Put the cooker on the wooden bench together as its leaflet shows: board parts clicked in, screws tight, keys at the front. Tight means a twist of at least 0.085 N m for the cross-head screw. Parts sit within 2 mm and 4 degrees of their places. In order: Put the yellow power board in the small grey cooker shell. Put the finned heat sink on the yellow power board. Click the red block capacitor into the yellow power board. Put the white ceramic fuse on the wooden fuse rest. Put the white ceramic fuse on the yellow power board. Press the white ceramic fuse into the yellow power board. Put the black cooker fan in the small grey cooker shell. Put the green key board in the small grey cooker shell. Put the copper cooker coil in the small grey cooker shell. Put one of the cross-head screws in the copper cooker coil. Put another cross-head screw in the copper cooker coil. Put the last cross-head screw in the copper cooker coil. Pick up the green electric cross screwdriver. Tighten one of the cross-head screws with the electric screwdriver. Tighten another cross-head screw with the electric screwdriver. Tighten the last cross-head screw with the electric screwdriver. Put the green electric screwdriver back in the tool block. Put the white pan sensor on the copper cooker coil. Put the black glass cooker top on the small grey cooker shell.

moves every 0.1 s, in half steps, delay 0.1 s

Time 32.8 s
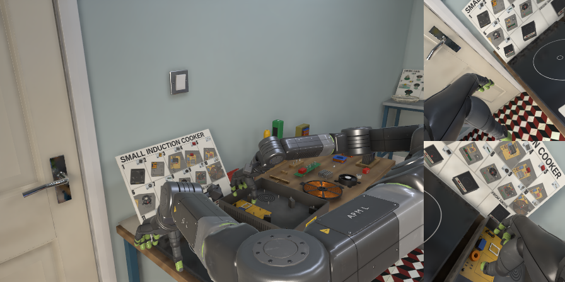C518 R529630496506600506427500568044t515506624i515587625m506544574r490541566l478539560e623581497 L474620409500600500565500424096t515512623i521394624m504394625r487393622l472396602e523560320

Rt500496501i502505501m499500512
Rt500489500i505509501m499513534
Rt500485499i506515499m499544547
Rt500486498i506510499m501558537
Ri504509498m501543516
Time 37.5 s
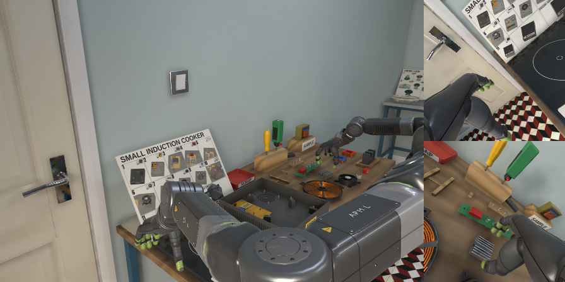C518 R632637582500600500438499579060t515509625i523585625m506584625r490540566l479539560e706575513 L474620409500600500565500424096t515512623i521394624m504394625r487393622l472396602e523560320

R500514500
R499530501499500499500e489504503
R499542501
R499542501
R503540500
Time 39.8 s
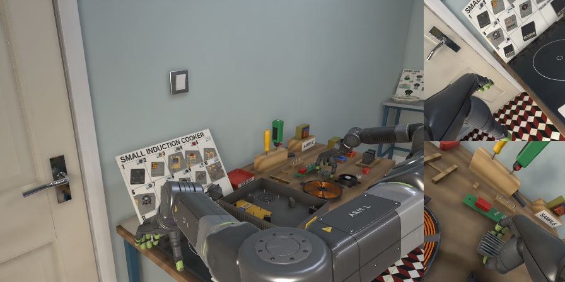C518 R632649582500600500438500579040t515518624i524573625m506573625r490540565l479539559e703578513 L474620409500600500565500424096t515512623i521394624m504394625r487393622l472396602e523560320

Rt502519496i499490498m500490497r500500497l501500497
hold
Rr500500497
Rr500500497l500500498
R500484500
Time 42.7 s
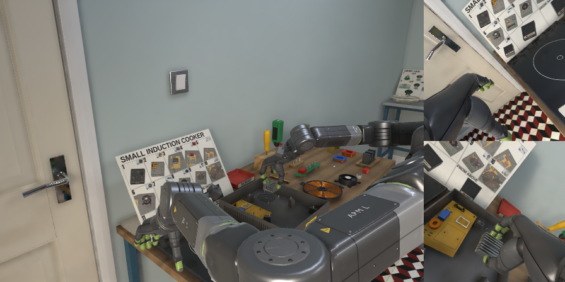C518 R555628514501600500431501573039t515519624i523573625m507573625r490542556l478542551e650581513 L474620409500600500565500424096t515512623i521394624m504394625r487393622l472396602e523560320

R437530442e431516462
R457548461499498501500
R484558482
R500546497
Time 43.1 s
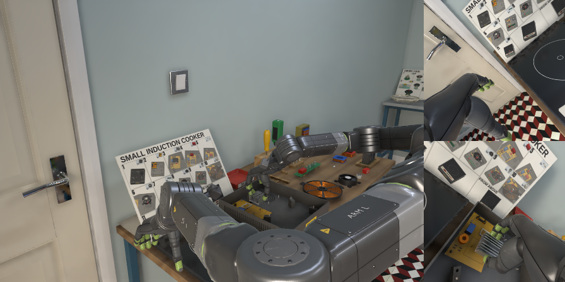C518 R542633502501600500430501571039t515519624i523573625m507573625r490542556l478542551e636584506 L473620409500600500565500424096t515512623i521394624m504394625r487393622l472396602e523560320

hold
R503500500
hold
hold
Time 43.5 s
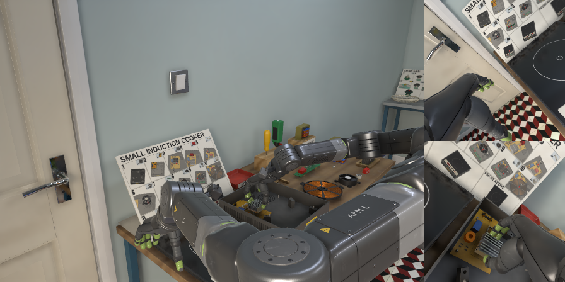C518 R541639501500600499430501571039t515519624i523573625m507573625r490542556l478542551e636587504 L474620409500600500565500424096t515512623i521394624m504394625r487393622l472396602e523560320

hold
hold
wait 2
R503500500501498501500
R503504500503496503500
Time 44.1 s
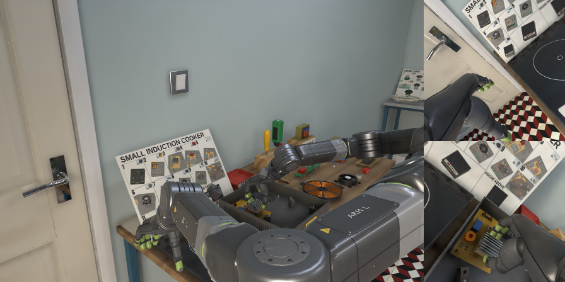C518 R542639501500600499430501571039t515519624i523573625m507573625r490542556l478542551e636587504 L474620409500600500565500424096t515512623i521394624m504394625r487393622l472396602e523560320

R504508499
R504508499501498501500
R503508500
R501508501
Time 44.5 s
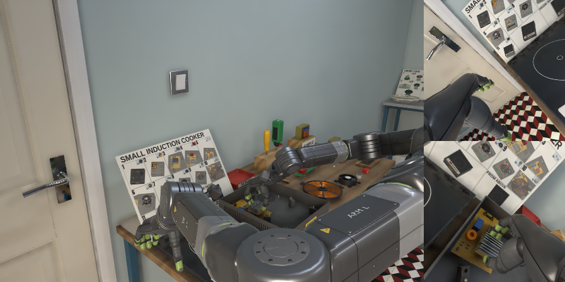C518 R542641501499600501428499570039t515519624i523573625m507573625r490542556l478542551e637588504 L474620409500600500565500424096t515512623i521394624m504394625r487393622l472396602e523560320

R503512500
R503510500
R503506500
R503506500
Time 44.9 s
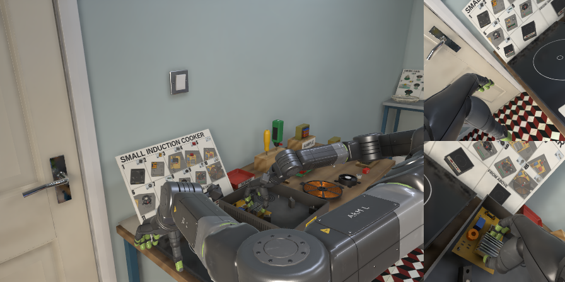C518 R542643501499600501428499570039t515519624i523573625m507573625r490542556l478542551e637589504 L474620409500600500565500424096t515512623i521394624m504394625r487393622l472396602e523560320

hold
hold
R501498501
hold
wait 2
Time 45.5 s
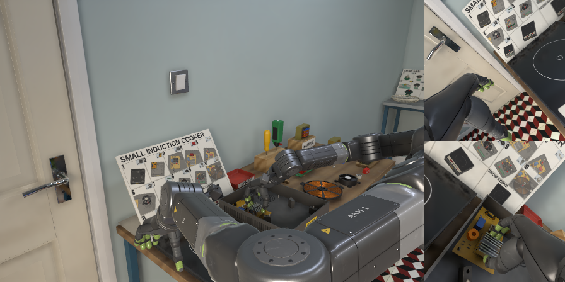C518 R541643501499600501428499570039t515519624i523573625m507573625r490542556l478542551e637589504 L474620409500600500565500424096t515512623i521394624m504394625r487393622l472396602e523560320

R503498500
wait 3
Rt501514498i500493499m499494499r500501500
Rt500504500i500498500m500498500r500501500
Rt500499500i500501500m500501500r500499500
Rt500499500i500501500m500501500r500499500
Rt500498500i500502500m500502500
Rt500498500i500502500m500502500
Rt500495500i500506500m500505500r500500502l500499501
Rt500497500i500505500m500505500r500500504l500499503
Rr500499503l501498506
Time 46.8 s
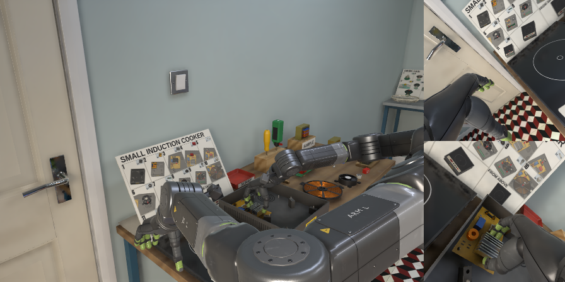C518 R541643501499600501428499570049t515514625i524578626m507578625r490541557l478541551e637589504 L474620409500600500565500424096t515512623i521394624m504394625r487393622l472396602e523560320

Rr500499506
Rl500500502
Rr500500504l500500502
Rr500500502
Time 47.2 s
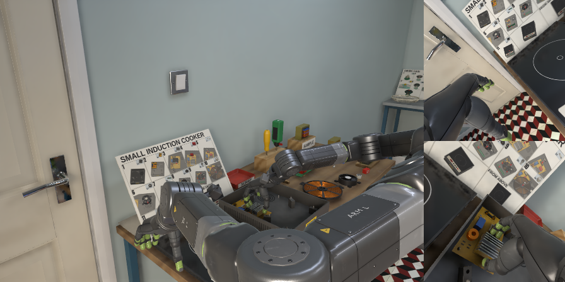C518 R541643501499600501428499570052t515513625i524580626m507580625r490540563l478540556e637589504 L474620409500600500565500424096t515512623i521394624m504394625r487393622l472396602e523560320

Rr500500502
Rl500500502
R503492500
R503474500
R509454503t500501500
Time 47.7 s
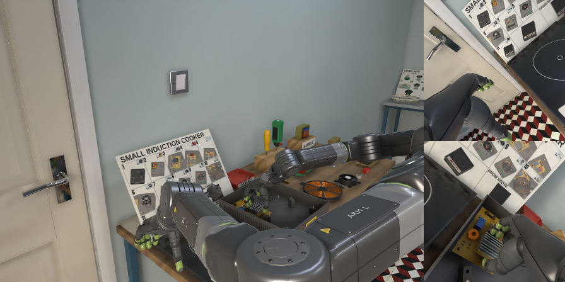C518 R542642501499600501428499570052t515513625i524580626m507580625r490540566l478540559e637589504 L474620409500600500565500424096t515512623i521394624m504394625r487393622l472396602e523560320

R526434514
R549434527500502500500i500499500m500499500
R572454544500504500500t500501500l501499500e566476538
R589482552500504500500e581486537
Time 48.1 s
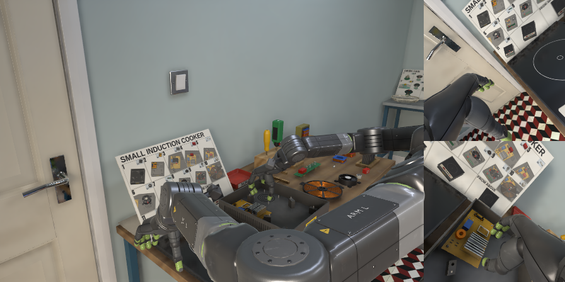C518 R550630507499600501429498571051t515514625i524579626m507580625r490540566l478539559e645584510 L474620409500600500565500424096t515512623i521394624m504394625r487393622l472396602e523560320

R596498556499504499500t500506500i500497500m500498500e593494531
R597500558499504499500t500501500i500499500m500499500e595494525
R597498558500504500500t500505500i500497500m500497500e597490521
R596498556500504500500t500499500i500499500m500499500e595488514
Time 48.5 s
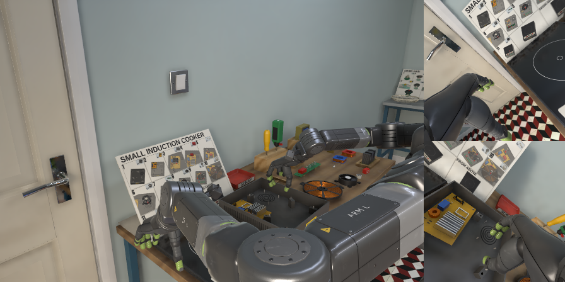C518 R567630517499600501431499572046t515516625i524578626m506578625r490540566l479539559e660583515 L474620409500600500565500424096t515512623i521394624m504394625r487393622l472396602e523560320

R597498558500504500500i500500499e598486508
R597498558499504499500t500499500i500501500
R596500556499504499500
R596498559500504500500t500501500
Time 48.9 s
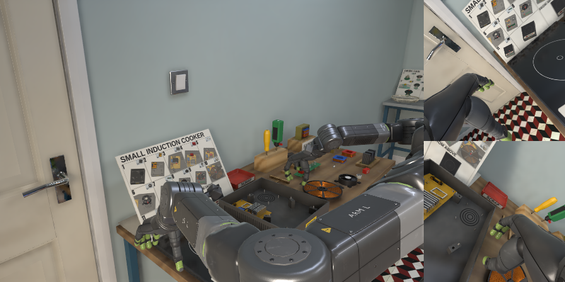C518 R586630529499600501433499574046t515516625i524578625m506577625r490540566l479539559e680580517 L474620409500600500565500424096t515512623i521394624m504394625r487393622l472396602e523560320

R597498558500504500500i500499500m500499500
R596498556500504500500m500499500
R597500558499504499500t500505499i500497499m500498499e579470481
R596498559500504500500t500502500i500498500m500499500
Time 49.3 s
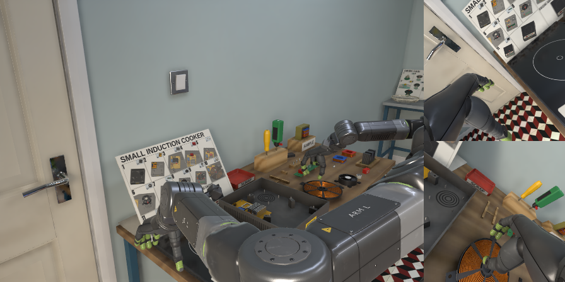C518 R607630543500600501435499576043t515518624i524576625m506576625r490540566l479539559e702575514 L474620409500600500565500424096t515512623i521394624m504394625r487393622l472396602e523560320

R596498559500506500500t500504500i500498500m500498500
R596498559t500499500
R594498558500504500500t500504500i500498500
R593500556500504500500t499500500i500500501
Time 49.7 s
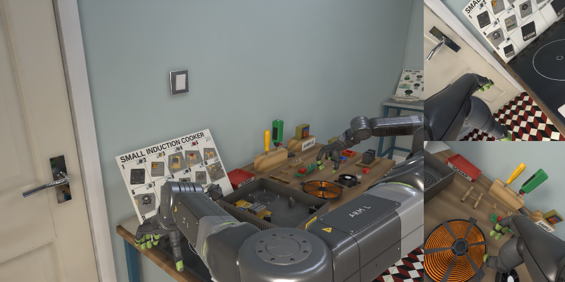C518 R624630553500600501437499578039t515520624i524575625m506574625r490540566l479539559e713571510 L474620409500600500565500424096t515512623i521394624m504394625r487393622l472396602e523560320

R596500556500504500500t500499500i500499500
R594498558500504500500t499500500
R594498558500504500500t500499500m500499500
R593500556500504500500m500501500
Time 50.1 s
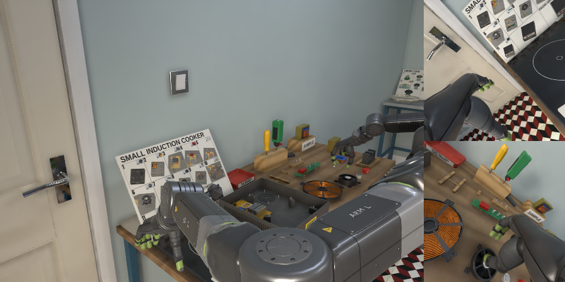C518 R643630565499600501440499580038t515521624i524573625m506574625r490540566l479539559e723566505 L474620409500600500565500424096t515512623i521394624m504394625r487393622l472396602e523560320

R596498556500506500500t500501500i500499500m500499500
R596498556t500501500i500501500m500501500
R594498558500504500500t500505500i500498500m500498500
R594500558499504499500t500501500m500498500
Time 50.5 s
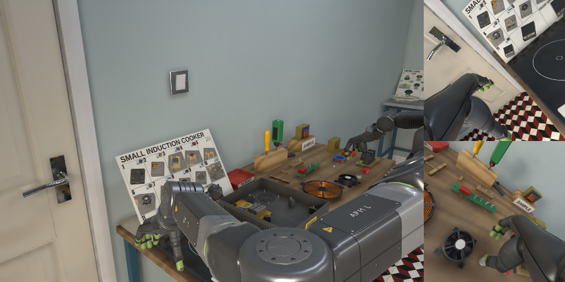C518 R665630579499600500443499582036t515522624i524573625m506574625r490540566l479539559e728564501 L474620409500600500565500424096t515512623i521394624m504394625r487393622l472396602e523560320

R592500558500504500500t500504499
R582504551501504499500t500499500
R556522534
R527536515
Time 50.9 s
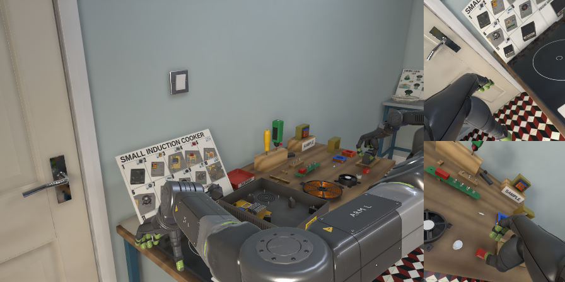C518 R681631589500600500445500583033t515523624i524571625m506572625r490540566l479539559e728565502 L474620409500600500565500424096t515512623i521394624m504394625r487393622l472396602e523560320

R509528505
R501510501
hold
hold
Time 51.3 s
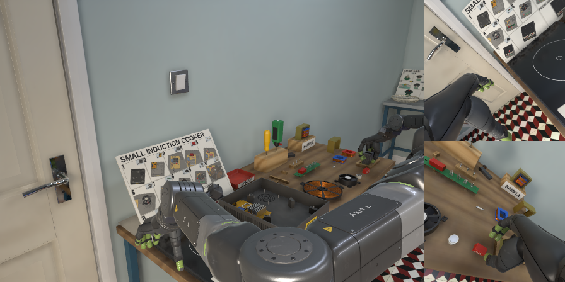C518 R682635590500600500445500583034t515523624i524571625m506572625r490540566l479539559e727566502 L474620409500600500565500424096t515512623i521394624m504394625r487393622l472396602e523560320

hold
hold
R497498500
R496498499e499492501
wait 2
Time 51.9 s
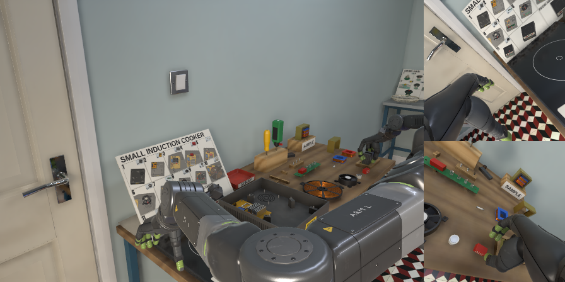C518 R682635590500600500445500583034t515523624i524571625m506572625r490540566l479539559e727565502 L474620409500600500565500424096t515512623i521394624m504394625r487393622l472396602e523560320

hold
R500502500
R500514500m500499500
R499530499
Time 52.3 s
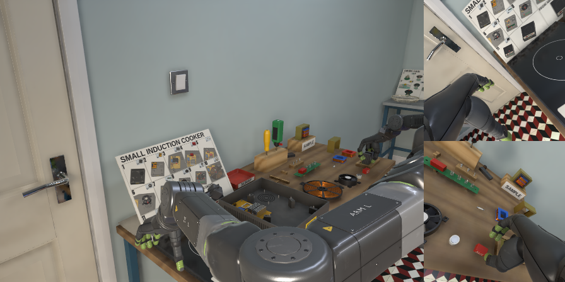C518 R682635590500600501445500583034t515523624i524571625m506572625r490540566l479539559e726565502 L474620409500600500565500424096t515512623i521394624m504394625r487393622l472396602e523560320

R499542499
R499546499499500501500
R500542500
R499534499
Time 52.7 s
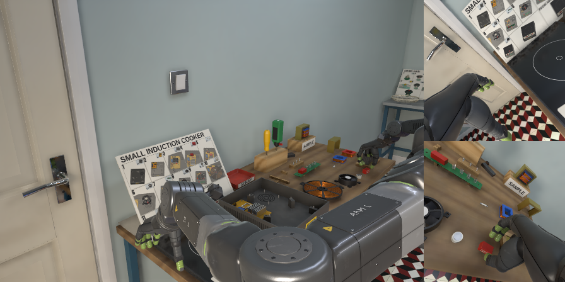C518 R682643590500600500445500583033t515523624i524571625m506571625r490540566l479539559e725568504 L474620409500600500565500424096t515512623i521394624m504394625r487393622l472396602e523560320

R500518500
hold
hold
hold
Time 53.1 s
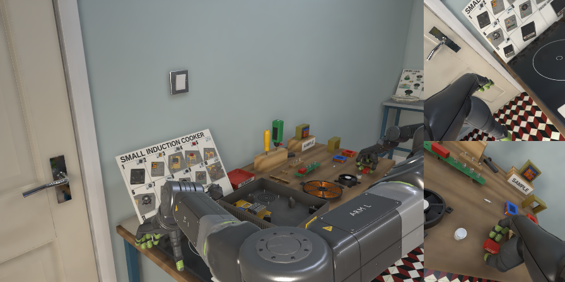C518 R682648590499600500445500583033t515523624i524571625m506571625r490540566l479539559e723570504 L474620409500600500565500424096t515512623i521394624m504394625r487393622l472396602e523560320

Rt500505500i500496500m500496500
hold
Rt500505500i500495500m500496500
Rt500504500i500495500m500496500
Rt500504500m500496500
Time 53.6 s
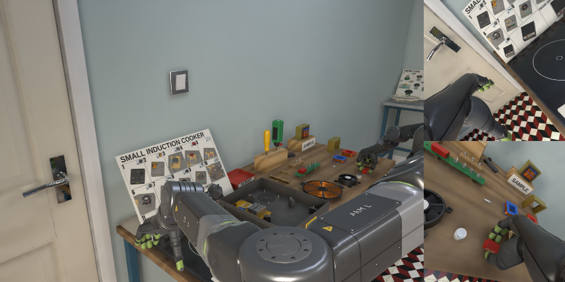C518 R682648590499600500445500583024t515528624i524567625m506567625r490540566l479539559e723570504 L474620409500600500565500424096t515512623i521394624m504394625r487393622l472396602e523560320

Rt500504500i500495500m500496500
Rt500504500i500495500m500496500
Rt500504500i500495500m500496500
Rt500499500i500500499m500498500
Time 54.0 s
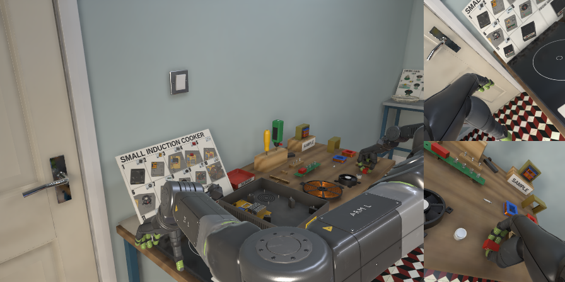C518 R682648590499600500445500583015t515531625i524561626m506562625r490540566l479539559e723570504 L474620409500600500565500424096t515512623i521394624m504394625r487393622l472396602e523560320

Rt501511496i499495498m500496498r500500499
Rt502522492i498491497m499492496r500500497l500500498
Rt503529488i498487495m499488494l501500497
Rt503527489i498486495r500500497
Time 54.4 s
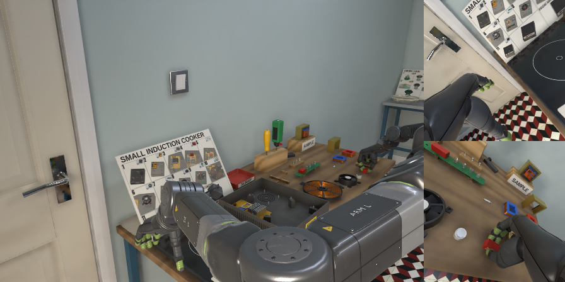C518 R682648590499600500445500583013t515533624i523561625m506561625r490540564l479539558e723570504 L474620409500600500565500424096t515512623i521394624m504394625r487393622l472396602e523560320

Rr500500497l501501497
hold
Rr500500497l500500498
Rr500500497l500500498
R500484500
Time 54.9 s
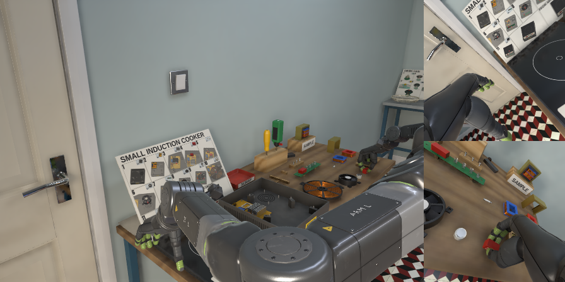C518 R682648590499600500445500583012t515534624i524561625m506561625r491540560l479539554e723570504 L474620409500600500565500424096t515512623i521394624m504394625r487393622l472396602e523560320

R500460500
R496432499r499501498l500501498
R489410495
R469412484499498499500
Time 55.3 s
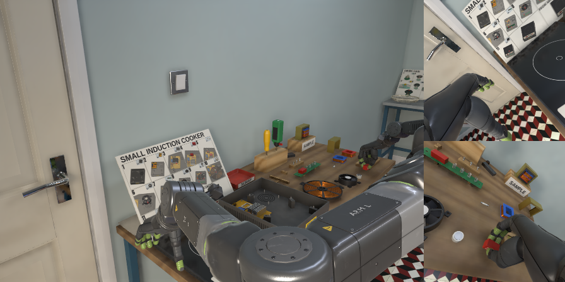C518 R681639590500600500445500583012t515534624i524561625m506561625r490541557l479540552e726566503 L474620409500600500565500424096t515512623i521394624m504394625r487393622l472396602e523560320

R440436467
R414466456500496500500r500502499l500501499
R404484452500496500500
R399496450500496500500
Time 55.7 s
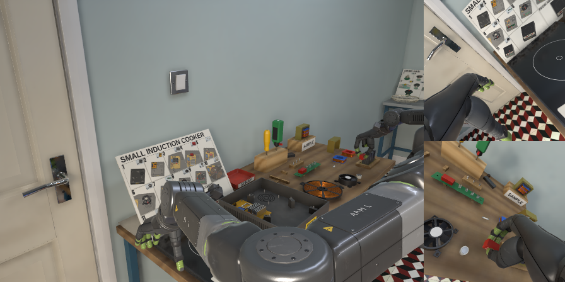C518 R671628584500600500444500583012t515534624i524561625m506561625r490541556l479541551e728563502 L474620409500600500565500424096t515512623i521394624m504394625r487393622l472396602e523560320

R399500450499496501500
R401498450499496501500
R399498450499496501500e469508523
R401498450500496500500
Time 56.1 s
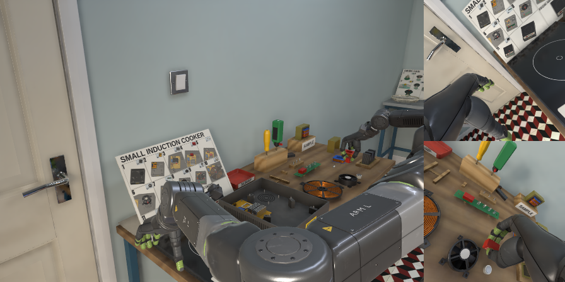C518 R648627572500600500441500581012t515534624i524561625m506561625r490543556l478541551e723566505 L474620409500600500565500424096t515512623i521394624m504394625r487393622l472396602e523560320

R401498450500496500500
R401498450500496500500
R403500451500496500500
R403500451500496500500
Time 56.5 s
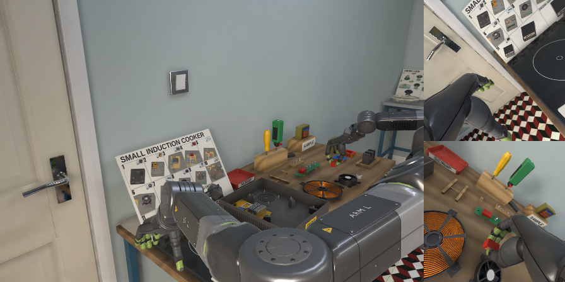C518 R628627561500600500439500579012t515534624i524561625m506561625r490543556l478541551e713569511 L474620409500600500565500424096t515512623i521394624m504394625r487393622l472396602e523560320

R401498450500496500500
R401498450500496500500
R403498451500496500500e427514524
R401498450499496501500
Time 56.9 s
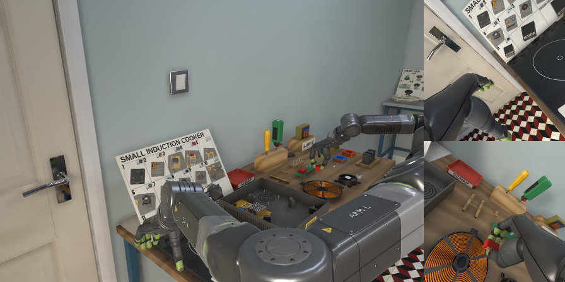C518 R611627552500600500437500578012t515534624i524561625m506561625r490543556l478541551e703573514 L474620409500600500565500424096t515512623i521394624m504394625r487393622l472396602e523560320

R403498451500496500500
R404500450501496501500
R403498448501496501500
R404498450e410510505
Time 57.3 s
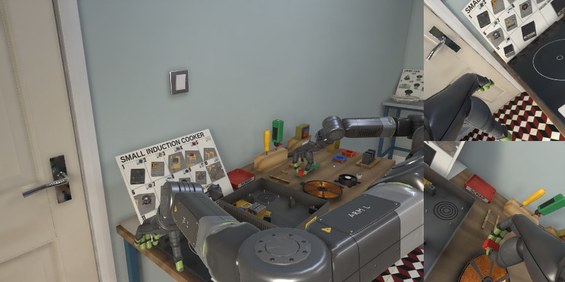C518 R590627541500600500435500576012t515534624i524561625m506561625r490543556l478541551e686576518 L474620409500600500565500424096t515512623i521394624m504394625r487393622l472396602e523560320

R403498451500496500500e405506500
R403498451500496500500e404506493
R404498450500496500500t502525490i498486495m500487494e404508488
R404496450501496501500e403504482
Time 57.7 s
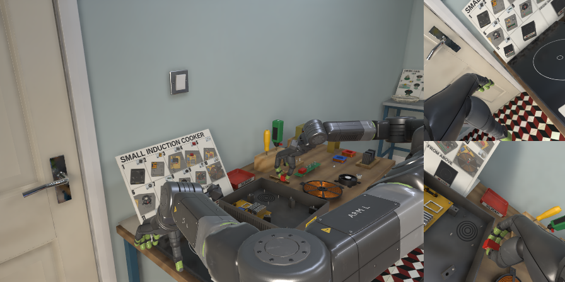C518 R570627531500600500433500574012t515534624i524561625m506561625r490543556l478541551e667578518 L474620409500600500565500424096t515512623i521394624m504394625r487393622l472396602e523560320

R404498450501496501500e405504475
R406496451500496503500e405500469
R407498449
R413508452500496500500
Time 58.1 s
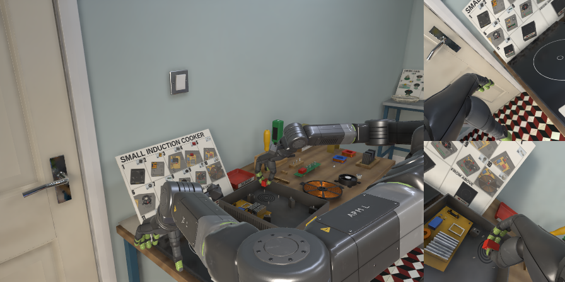C518 R547627519499600500431500572012t515533624i524560625m508561625r490543556l478541551e642579510 L474620409500600500565500424096t515512623i521394624m504394625r487393622l472396602e523560320

R423524459
R446542470501498501500
R477552486
R497544497
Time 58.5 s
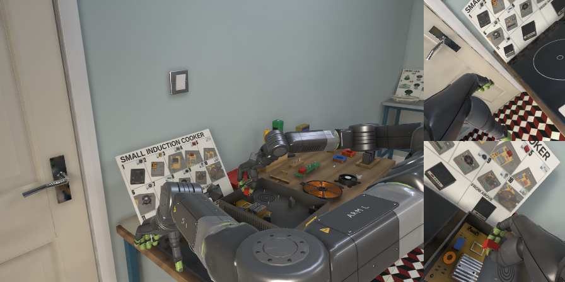C518 R534632511500600500429500571012t515533624i524560625m508561625r490543556l478541551e631581503 L473620409500600500565500424096t515512623i521394624m504394625r487393622l472396602e523560320

R504522501t504526490m498487494
hold
hold
hold
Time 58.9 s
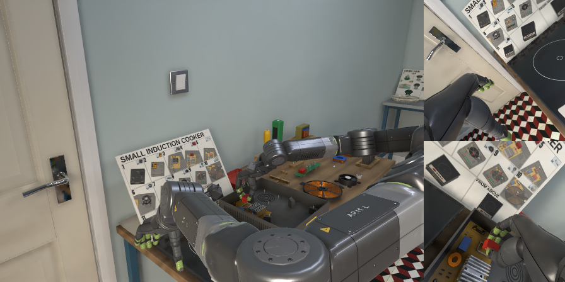C518 R533638511499600500429499571012t515533624i524560625m507561625r490543556l478541551e630584502 L474620409500600500565500424096t515512623i521394624m504394625r487393622l472396602e523560320

R503498500
hold
R507498501
hold
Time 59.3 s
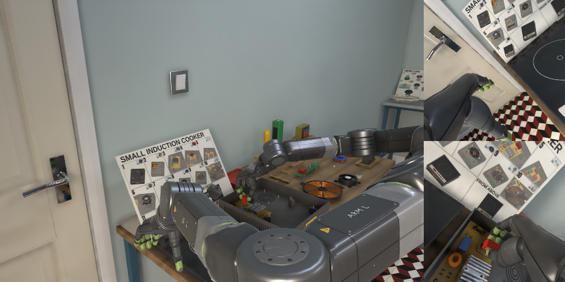C518 R533638511499600500429499571012t515533624i524560625m507561625r490543556l478541551e631584502 L474620409500600500565500424096t515512623i521394624m504394625r487393622l472396602e523560320

hold
hold
R503500500
R503504500503500503500
R503508500504500504500
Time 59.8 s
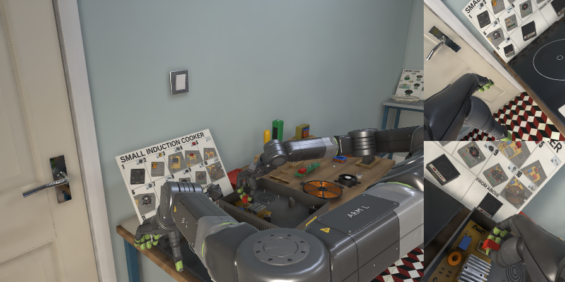C518 R533639511499600501429499571012t515533624i524560625m507561625r490543556l478541551e631585502 L474620409500600500565500424096t515512623i521394624m504394625r487393622l472396602e523560320

R503510500507502504500
R501508499506502503500e500502500
R501508499504500504500
R503508500503500503500
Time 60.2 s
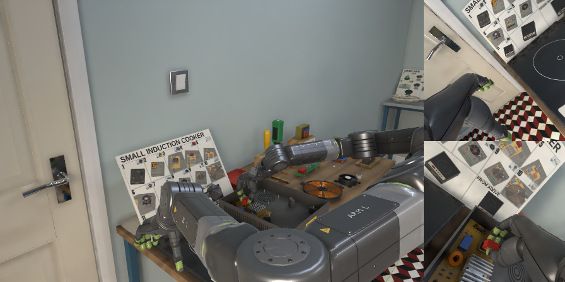C518 R533641511497600504430495571012t515533624i524560625m507561625r490543556l478541551e631586502 L474620409500600500565500424096t515512623i521394624m504394625r487393622l472396602e523560320

R503510500
R501508499
R503508500
R503508500
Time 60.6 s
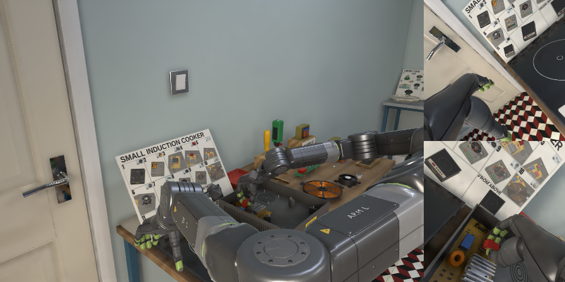C518 R533643511496600505430493571012t515533624i524560625m507561625r490543556l478541551e632587502 L474620409500600500565500424096t515512623i521394624m504394625r487393622l472396602e523560320

R503512500
R503514500
R503498500
hold
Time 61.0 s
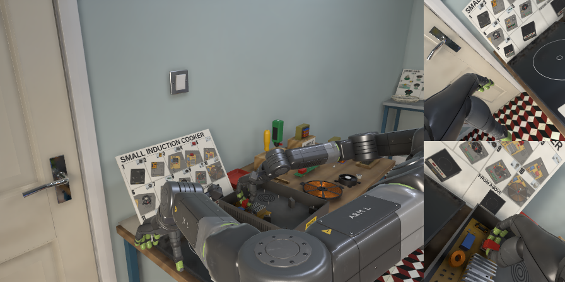C518 R533643511495600505430493571012t515533624i524560625m506560624r490543556l478541551e631587501 L474620409500600500565500424096t515512623i521394624m504394625r487393622l472396602e523560320

hold
hold
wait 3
R504502501
R504508501
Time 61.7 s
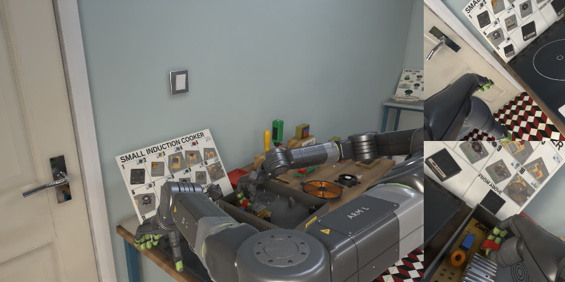C518 R533643511496600505430493571012t515533624i524560625m506560624r490543556l478541551e632587501 L474620409500600500565500424096t515512623i521394624m504394625r487393622l472396602e523560320

R503510503
R501508501
R501510501
hold
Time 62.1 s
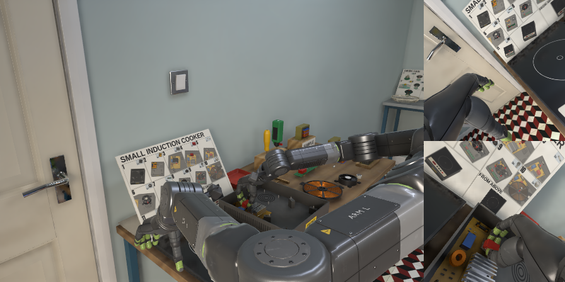C518 R533644511496600505430493571012t516533624i524560625m506560624r490543556l478541551e631588501 L474620409500600500565500424096t515512623i521394624m504394625r487393622l472396602e523560320

hold
R501500501
hold
hold
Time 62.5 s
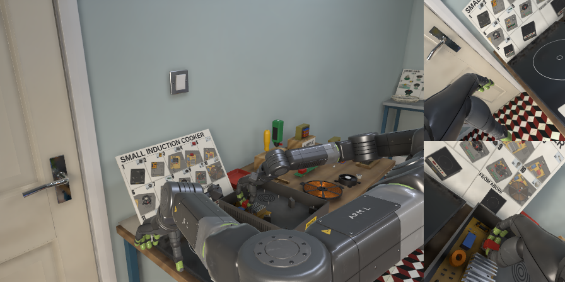C518 R533644511496600505430494571012t515533624i524560625m506560625r490543556l478541551e631588501 L474620409500600500565500424096t515512623i521394624m504394625r487393622l472396602e523560320

R501500501
R503498500
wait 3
Rt503524490i497487495m499490495
Rt501511497i499494498m500495498
Rt500499500i501500500m501500500
